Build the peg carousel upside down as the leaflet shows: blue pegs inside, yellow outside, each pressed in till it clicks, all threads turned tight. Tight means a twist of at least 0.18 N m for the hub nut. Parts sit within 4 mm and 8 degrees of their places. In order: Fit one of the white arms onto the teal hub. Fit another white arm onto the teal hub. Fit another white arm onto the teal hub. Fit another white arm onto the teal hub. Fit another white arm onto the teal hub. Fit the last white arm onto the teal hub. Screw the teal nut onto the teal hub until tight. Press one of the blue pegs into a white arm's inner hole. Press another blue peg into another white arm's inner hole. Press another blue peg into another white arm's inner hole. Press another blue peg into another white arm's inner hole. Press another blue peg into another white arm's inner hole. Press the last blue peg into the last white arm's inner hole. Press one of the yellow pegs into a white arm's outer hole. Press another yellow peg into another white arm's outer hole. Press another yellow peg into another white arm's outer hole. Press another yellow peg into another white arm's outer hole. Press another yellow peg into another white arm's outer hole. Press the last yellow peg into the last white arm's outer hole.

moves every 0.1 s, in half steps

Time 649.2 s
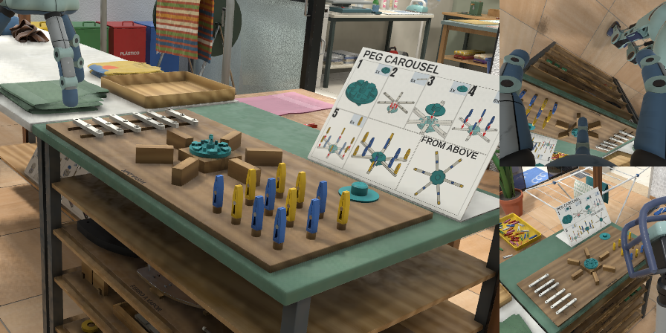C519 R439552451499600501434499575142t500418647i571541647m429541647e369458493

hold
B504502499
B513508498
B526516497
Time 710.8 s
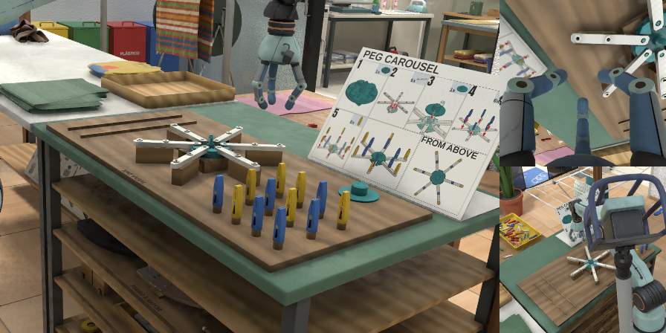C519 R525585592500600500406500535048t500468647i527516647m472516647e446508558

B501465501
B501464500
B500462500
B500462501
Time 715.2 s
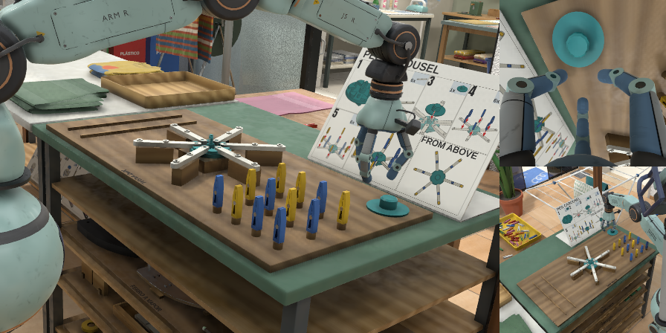C519 R574604537500600500400500509048t500468647i527516647m472516647e494519506

R542500443500512500500
R531500459500506500500
R517500480
R504502494498502500500
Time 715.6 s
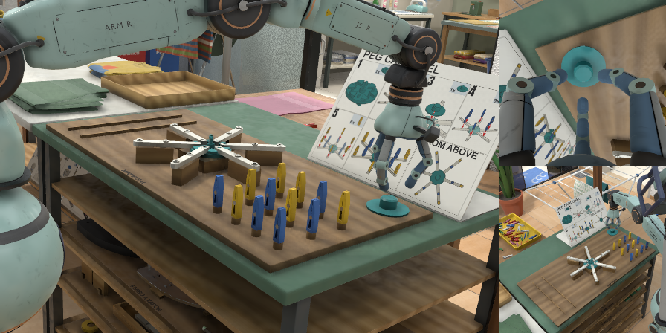C519 R579604529500600500401500513048t500468647i527516647m472516647e498525501

R500500500
hold
hold
R500518502
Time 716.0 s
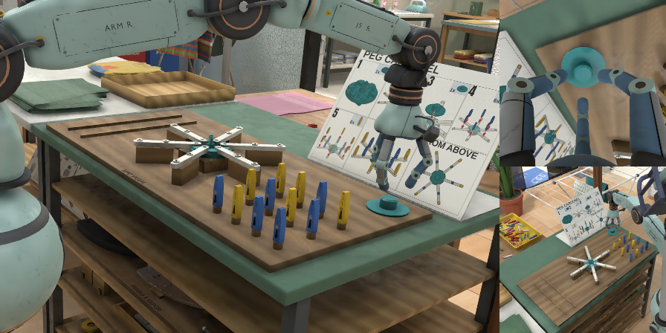C519 R579604529500600500401500513048t500468647i527516647m472516647e498526501

R500538504t500501500i499499500m502499500
R500546502t500504499i494497498m506496498
R502538500t500505500i496497500m505497500
R500522500t500505500i496498500m505497500
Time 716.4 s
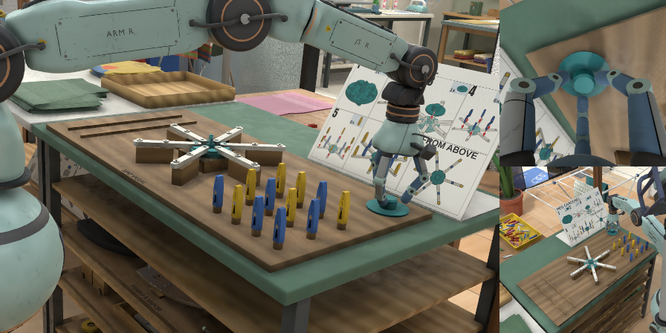C519 R579613530500600500401500513038t500472646i523513646m477513647e499530502

R500508500t500504501i497498501m504498501
Rt500505500i496498500m505497500
Rt500505500i496498500m505497500
Rt500506500i495497500m505497500
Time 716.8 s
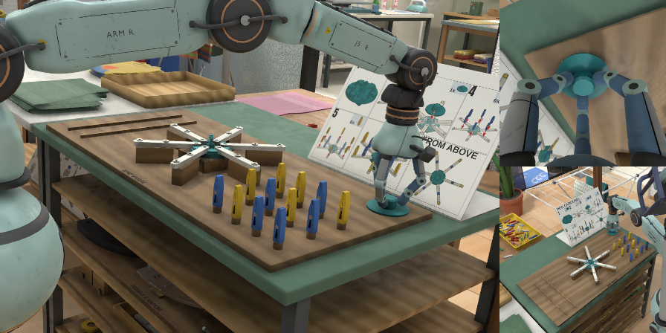C519 R579613530500600500401500513030t500477647i520512647m481511648e499531502

R500500500t500502499i497498499m503498498
Rt500506497i492495496m509495495
Rt500510495i487492493m513492493
Rt500511495i486492493m514492493
hold
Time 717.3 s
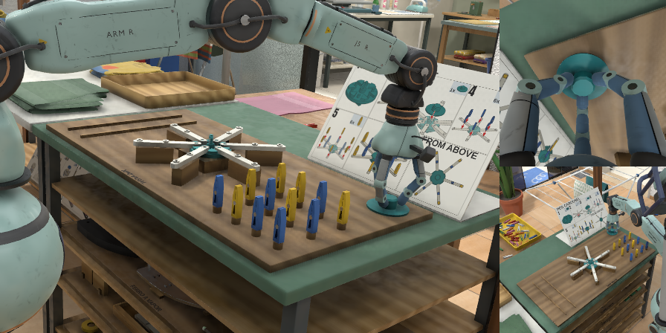C519 R579613530500600500401500513027t500478646i519511646m482510646e499530502

Rm514493493
hold
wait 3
R500496500
R500476500
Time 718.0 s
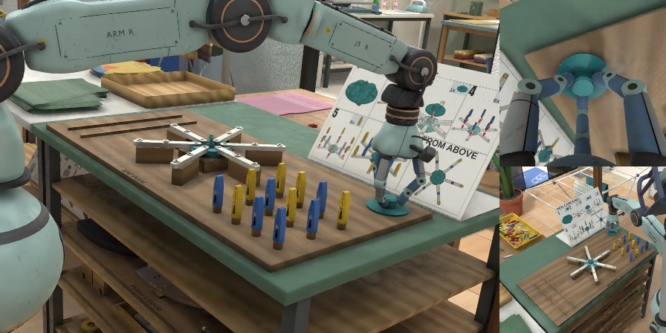C519 R579613530500600500401500513027t500478646i519512646m482510646e499530502

R498448500500498500500
R496416502500492500500
R486400508500486500500
R451416525500480500500
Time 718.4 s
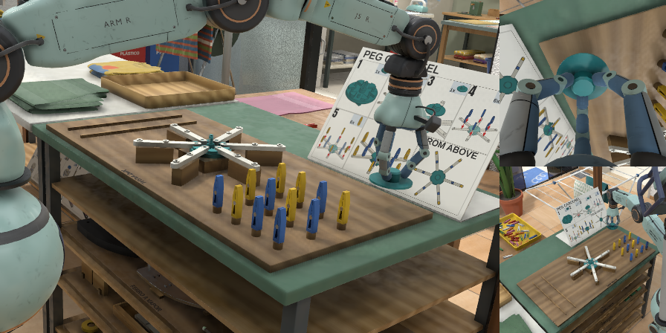C519 R578597531501600500400501508027t500478646i519512646m482510646e496521502

R413446544500474502500i487491493m514494494
R390474557500470502500
R384492559500468500500
R382500561500466500500
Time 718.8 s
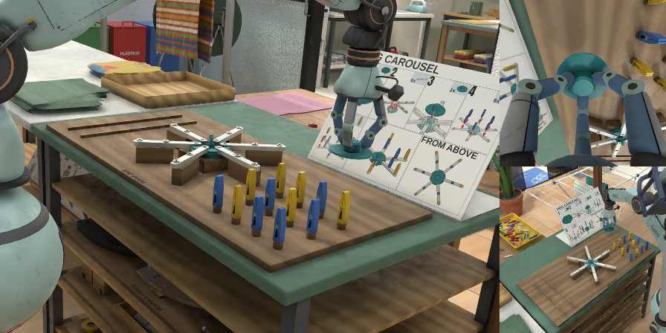C519 R557589542501600500401501486027t500478646i519511646m482510646e482497506

R382500561500466502500
R384500561498466502500
R384500561498464502500
R384500561500466502500
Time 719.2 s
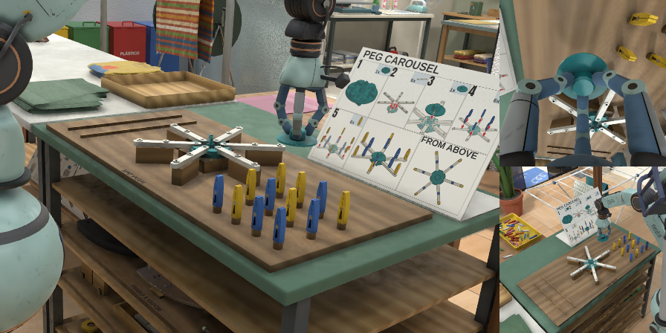C519 R531589555501600500408501460027t500478646i519511646m482510646e468485511

R382500561500468502500
R382500561500468502500
R386500561500470502500
R392502557502476502500
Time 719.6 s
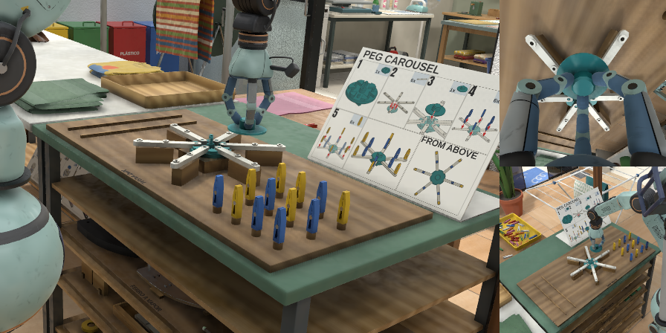C519 R506589569501600499420500440027t500478646i519511646m483510646e456479515

R403506549502480502500
R431514536500486502500
R461522521
R484518508
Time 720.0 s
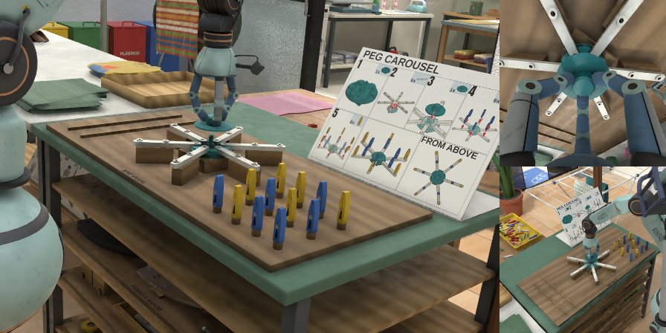C519 R490592577500600499427500432027t500478646i519511646m483510646e451478519

R496506502502500500500
hold
hold
R502506500
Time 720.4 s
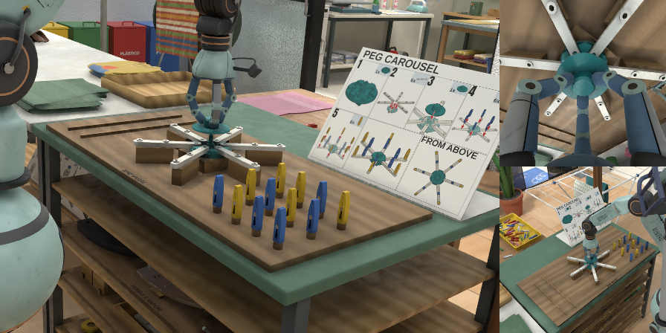C519 R490593577500600500427500432027t500478646i519511646m483510646e450478519

R502512500500500498500
R502514498
R500510498
R500510500
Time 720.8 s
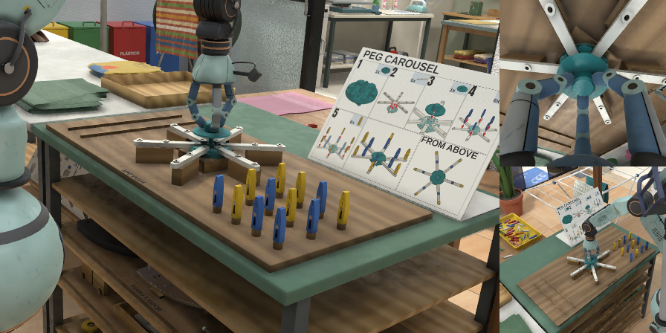C519 R490596577501600500427501432027t500478646i519511646m483510646e451479520

R500510500
R500510500
R500510500
R500512500
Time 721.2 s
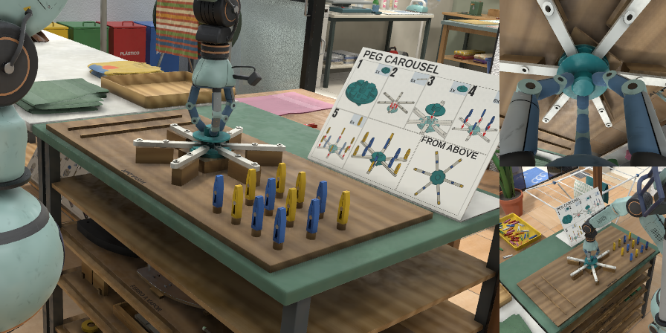C519 R490598577501600500427501432027t500478646i519511646m483510646e452480520

R500510500
R500508500
R500508500
R500508500
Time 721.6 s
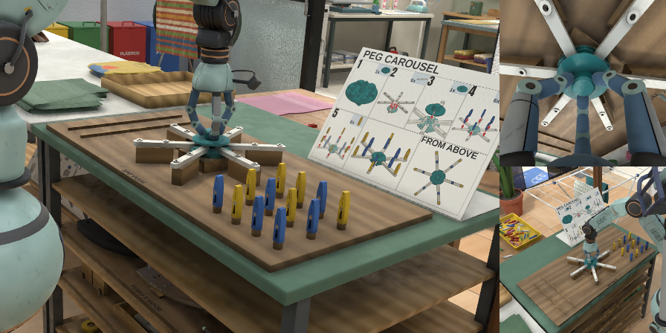C519 R490600577501600500427501432027t500478646i519511646m483510646e452481521

R500506500
hold
hold
R500502500500546500500t500515493i479488488m520490489
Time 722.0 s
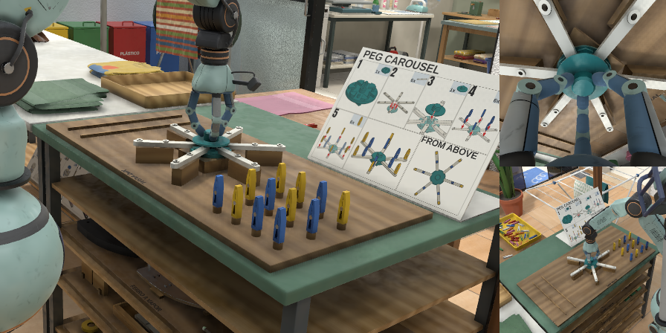C519 R490600577501600500424501435027t500478646i520511646m483510646e452481521

R500502500500592502500t500520491i474485484m525487485
R500502500500610502500t500520490i473485483m525486484
R502500500500612500500
R500500500500610500500
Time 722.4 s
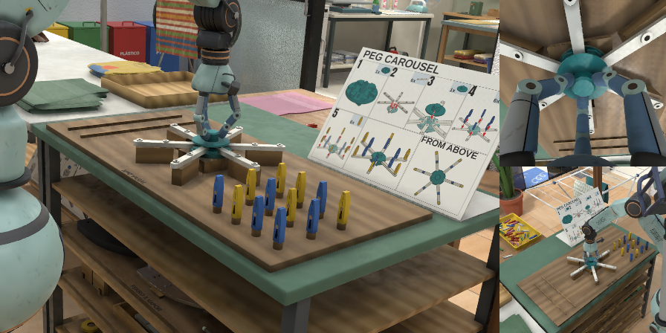C519 R490600577501600499401501511026t500479646i519511646m483510646e452481522

R500500500502610500500
R500500500502610500500
R500500500502612502500
R500500500500612502500
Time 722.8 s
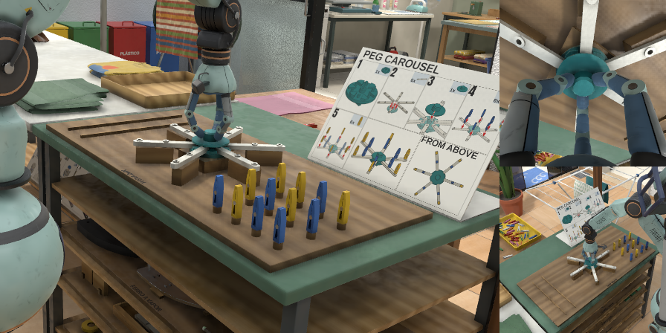C519 R490601577500600499441501581026t500479646i519511646m483510646e453481522

R500500500500610502500
R500500500502610500500
R500500500502610500500
R500500502500608502500
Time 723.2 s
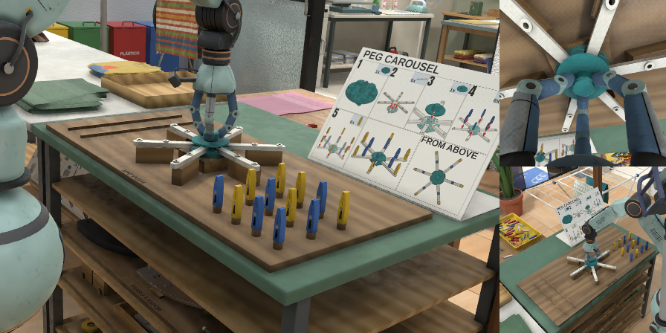C519 R490601577499600499520501598026t500479646i519511646m483510646e453482522

R500500502500612502500
R500500502502610500500
R500500500502610500500
R500500502502612500500
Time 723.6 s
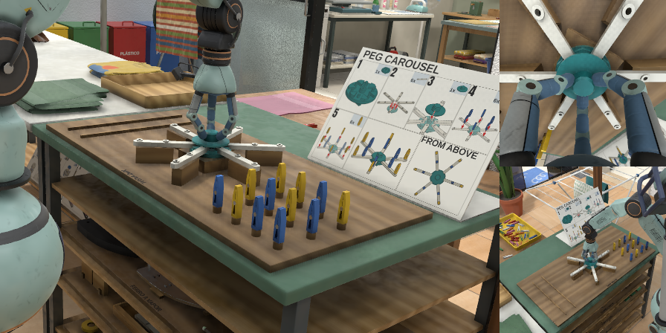C519 R490601576499600500586501552026t500479646i519511646m483509646e453482522

R500500502502612500500i474484483m526488485
R500500502502610500500
R502500502502610502500
R502500502500612502500
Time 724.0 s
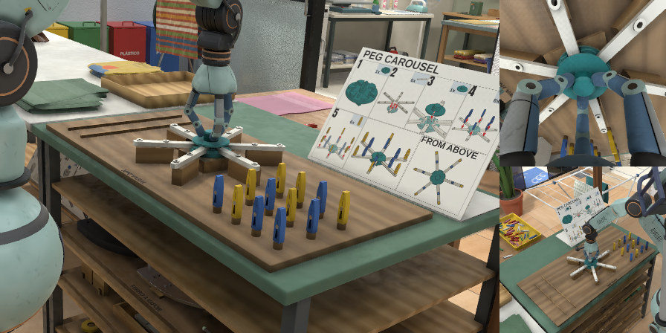C519 R490601577499600501596502472026t500479646i519511646m483510646e453481521

R502500502500612500500
R502500502502612500500
R502500502502610500500
R502502500500612500500
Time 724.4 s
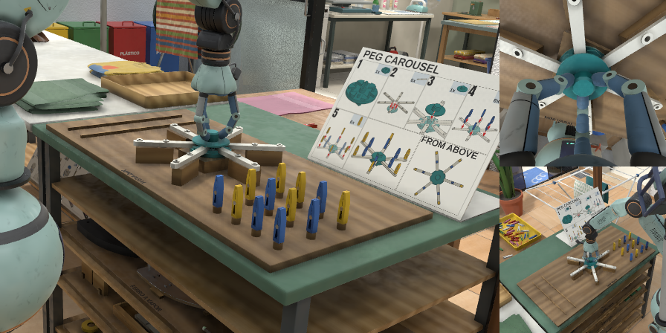C519 R490601577499600501543501410026t500479646i519511646m483510646e453481521

R502502502500612500500
R502500502500610500500
R502500500500604500500
R502500500500564500500
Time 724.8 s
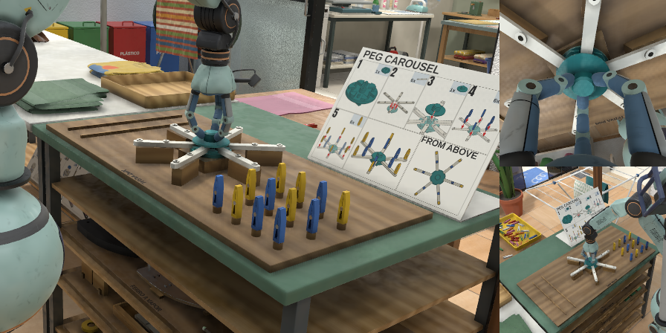C519 R490601577500600501468501405026t500479646i519511646m483510646e452481521

R500500500500522500500
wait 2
Rt500515493i480488488m520491489
R502498500t500505498i493496497m507497497
Rt500499500i501500500m499500500
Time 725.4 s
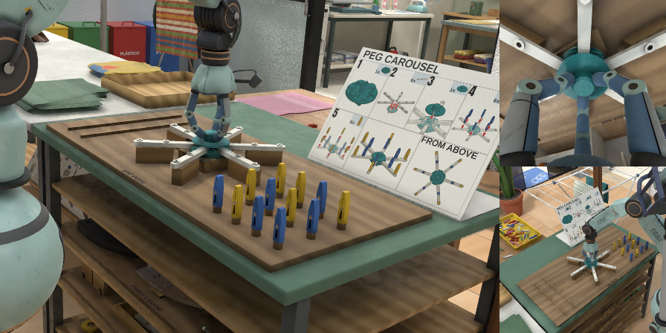C519 R490601577500600501464501407028t500478646i520512646m482511646e452481521

R502498500500492498500t500497500i502501500m498501500
R500498500500454498500t500495500i504502500m496502500
R500498500500414500500t500490500i508504500m491505500
R500500500500394500500t500493500m491506499
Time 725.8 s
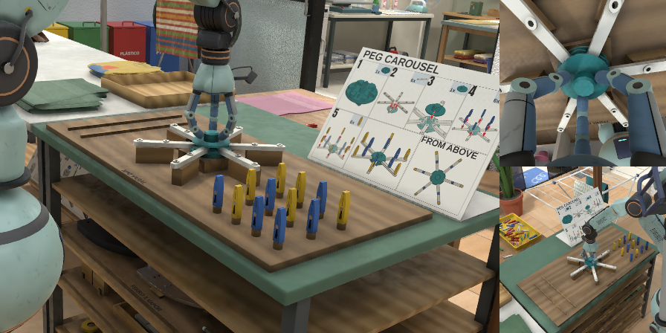C519 R490600577500600501508501400042t500470646i525515646m475514647e452481521

R500502498500388500500i504502500m495504500
R500500498500390500500m499501500
R500500500500388498500
R500500500500388498500
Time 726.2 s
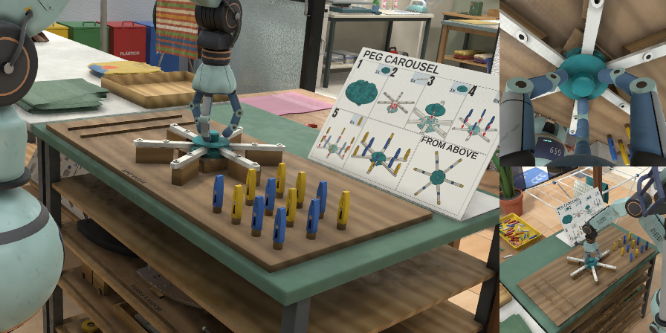C519 R490600577500600501579501439048t500469646i528516646m473516646e453481521

R500500500498390500500
R500500500498388500500
R500500500500388498500
R500500502500390498500
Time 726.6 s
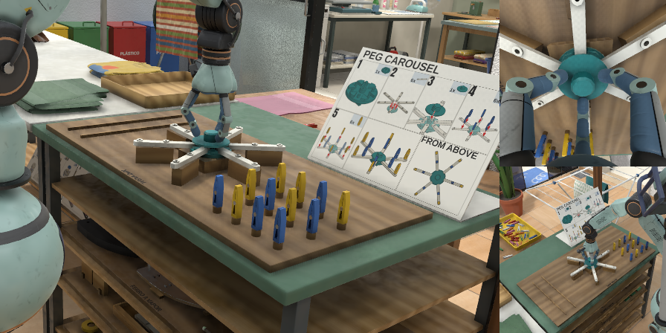C519 R490600577499600501598501517047t500469646i528516646m473516646e453481521

R500500500500390500500
R500500500498388500500
R502500500498390498500
R500500502500390500500
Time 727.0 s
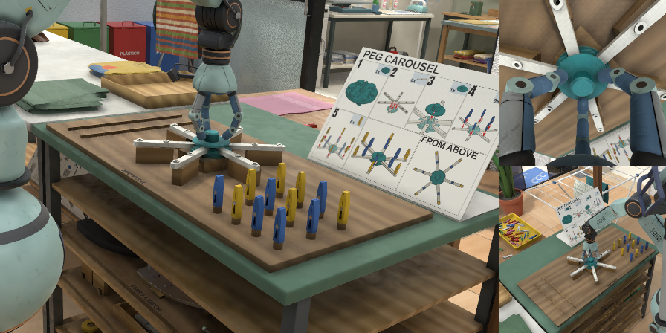C519 R490600577499600499553501585047t500469646i528516646m473516646e453481522

R500500500500388500500
R500500500500388498500
R500500500498390498500
R500500500498388498500
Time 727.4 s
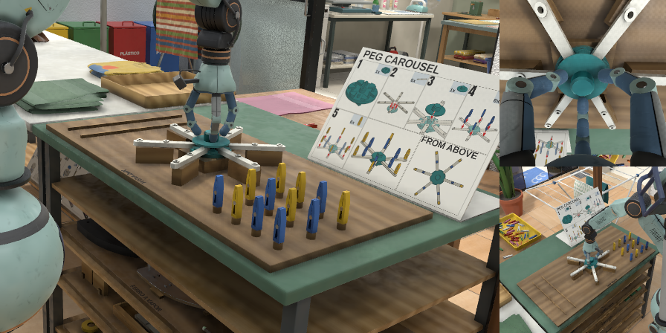C519 R490600577500600499472501596047t500469646i528516646m473516646e453481522

R500500500500390500500
R500500500500390500500
R500500500498390498500
R500500500498388498500
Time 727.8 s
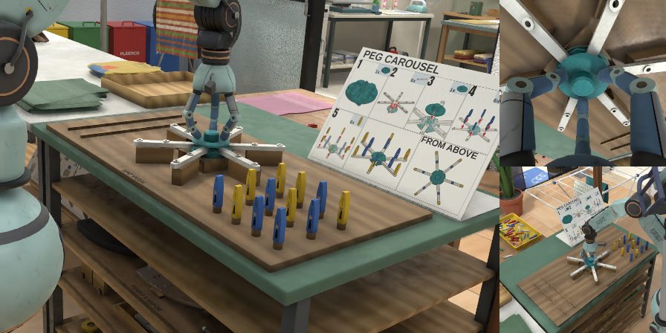C519 R490600577501600499410501544047t500469646i528516646m473516646e452481522

R500500500500388500500
R500500500500390500500
R500500500500388498500t500503500i496498500m503498500
R500500500500390498500t500507498i490494497m510494497
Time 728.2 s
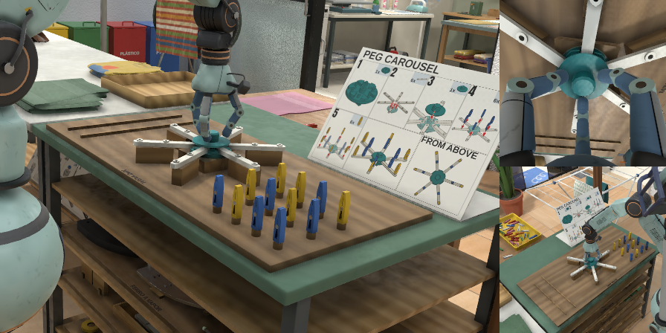C519 R491600577501600500407501463044t500470646i526515646m474515646e452481521

R498502500498396500500t500503500i497498500m503498500
R500502500498436500500t500503501i497498501m503498501
R500502500500478500500i498499502m501499502
Rt500503501m503498501
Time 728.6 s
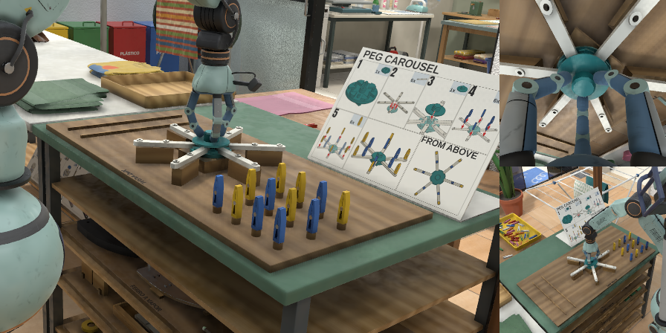C519 R490601577501600500429501430034t500474646i522512647m479512647e452481522

Rt500504500i495497500m505497500
Rt500505500i499500499m505497499
Rt500505500i500500499m501500499
Rt500506498i490494496m509495496
Rt500516492i475486487m523487487
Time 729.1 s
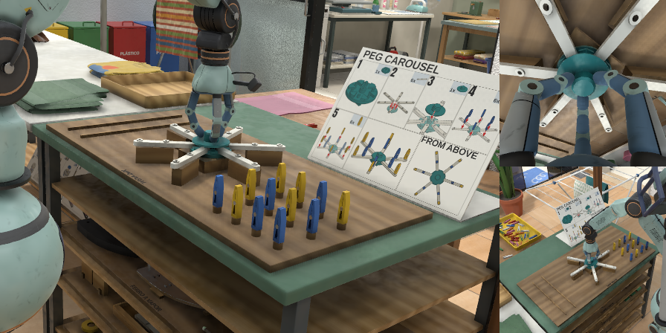C519 R490601577501600500428501430029t500479647i521512647m480512647e452481522

Rt500522488i468482480m530482480
Rt500522488m530483480
Rt500522488m530483480
Rt500522487i470482479m530482479
Rt500523487i469482479m531482478
Ri469481478m531481478
Rt500524486i468481477m532481477
Rm532480476
Rt500525485i467480475m533480475
Rt500526485i466480475
Ri466480474m534479473
R502496500t500527484i465479473
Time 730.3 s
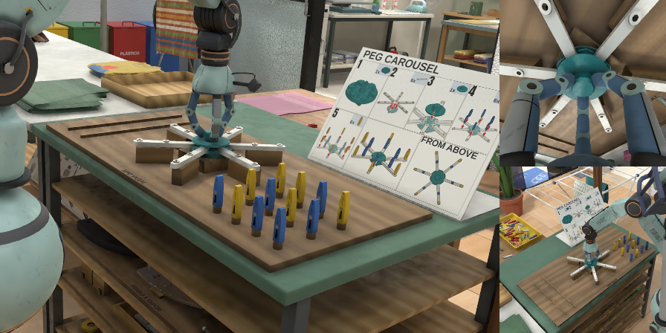C519 R490601577501600500428500430025t500480646i518511646m482511646e452481522

Rm535479472
Rt500529482i463478470m537478470
hold
hold
R500500502500546500500m537477469
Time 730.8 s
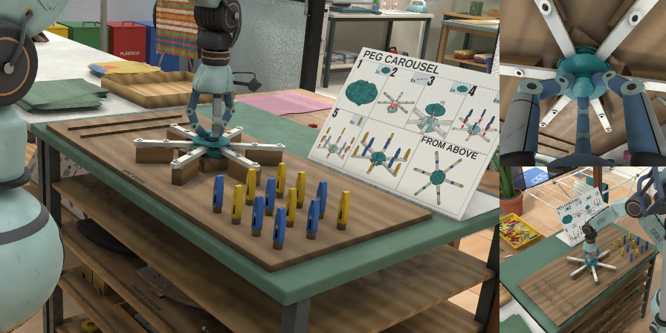C519 R490601577501600500425500434025t500480646i518511646m483511646e452481522

R500500502502592500500
R500500500502608500500
R500500500500612500500
R500500500500612500500
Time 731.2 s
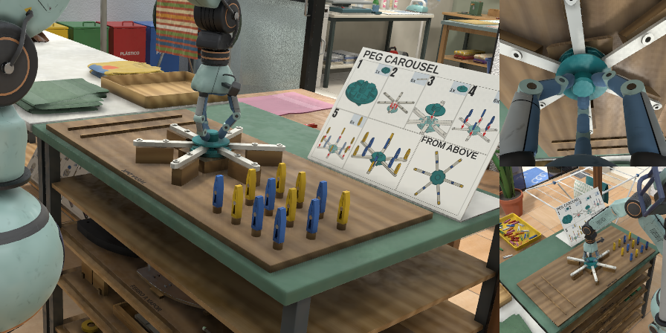C519 R490601577501600499400501509025t500480646i518511646m483511646e452481522

R500500502500610500500
R500500500500612500500
R502500500502612500500
R502498500502612500500
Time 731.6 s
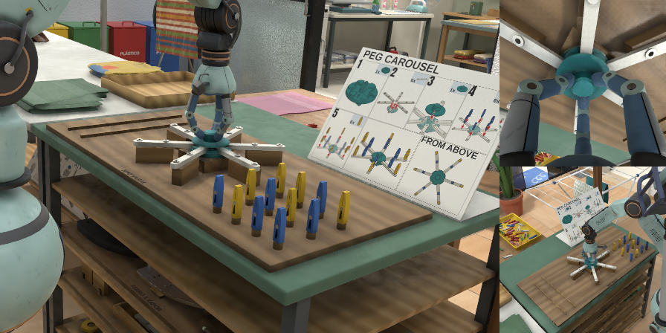C519 R490601577500600499440501580025t500480646i519511646m483511646e453482522

R500498500500610502500
R500498500500610502500m535477470
R500500500500612500500
R500500500502610500500
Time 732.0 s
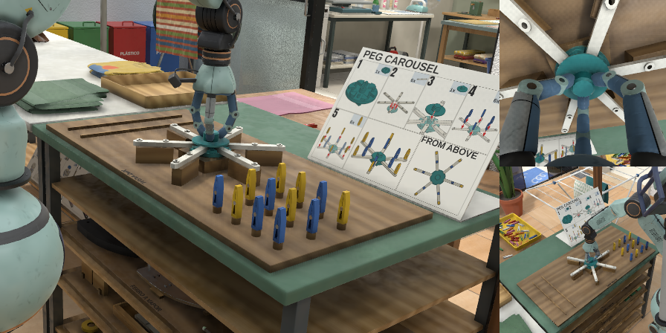C519 R490601577499600499519501598025t500480646i518511646m483511646e453482522

R500500500502610500500
R500498500500612500500
R500498502500612502500
R500498502502610502500
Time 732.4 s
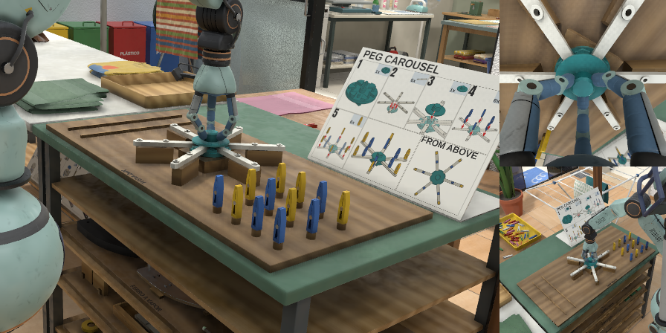C519 R490601577499600499586502552025t500480646i518511646m483510646e453482522

R500500500502612500500
R500500500502612500500
R500498502502610500500
R500498502502612500500
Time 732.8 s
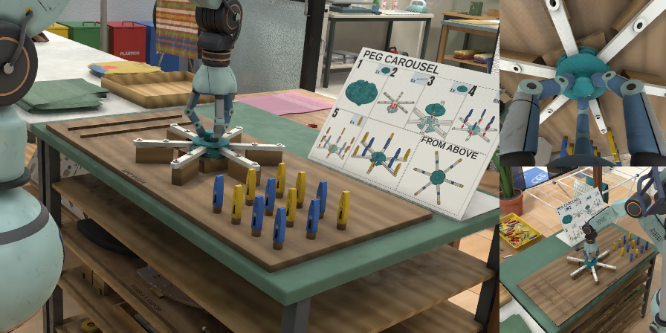C519 R490601577499600501596501471025t500480646i518511646m482510646e453481522

R500500500500612502500
R500500500502612502500
R500500502502610500500
R500498502500610500500
